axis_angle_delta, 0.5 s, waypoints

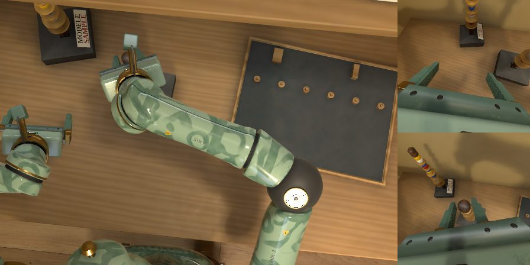R 626 54 310, 64 29 -71, 41 -91 0, 36. L 503 249 218, 64 24 -73, 8 -97 -24, 110. Base. Camera 323 -120 1154, 19 2 -98, 10 -100 0

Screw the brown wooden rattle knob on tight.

right position: 0.2 -0.2 -0.2; rotation: 0.00 0.00 1.00 55.6
left position: 0.1 0.0 0.0; rotation: -0.12 0.88 0.46 0.5
base: 0.0 0.0 0.0
